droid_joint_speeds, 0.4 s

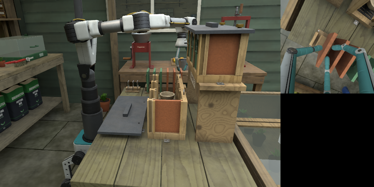R joints 101 8 -103 50 -84 93 42, 666 -16 162, -1 -17 -99, -100 3 0, 33, tips 0 -23 200, 20 11 199, -20 11 199. Torso joints 339. Base. Camera 525 -1364 500, -10 93 -36, 100 9 -2

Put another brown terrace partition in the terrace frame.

[-0.03, 0.00, -0.01, 0.00, -0.02, -0.03, 0.00, 0.93, 0.000, 0.028, 0.001, -0.022, -0.013, 0.000, 0.022, -0.011, 0.000, 0.000, 0.000, 0.000, 0.000]
